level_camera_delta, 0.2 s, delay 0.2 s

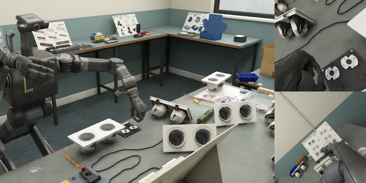R -337 331 1073, 95 21 22, 22 4 -98, 96, tips 15 -12 123, 21 106 124, 4 106 125, -13 107 122, -28 104 102. L -3 761 1444, -11 99 13, -69 -17 71, 0, tips 18 -38 106, 19 -52 108, 7 -43 69, -10 -41 61, -21 -40 55. Base. Camera 1572, 0 37 93, 100 -1 0

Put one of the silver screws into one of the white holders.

R500500500500500500500 L500508500500500500500t501497499i500502498m500500500r500500500l500500500 B500500500
